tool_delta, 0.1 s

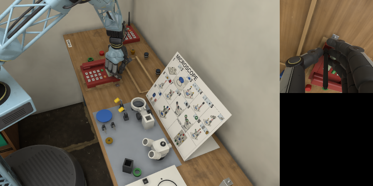R -82 867 981, 0 100 0, -71 0 -70, 13, tips 0 -20 176, 30 9 178, 0 16 178, -30 9 178. Base. Camera 933, 4 72 69, 100 -5 0

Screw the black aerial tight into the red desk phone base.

R500500500500500500487t500510496i500497498m500495498r500497498 B500500500
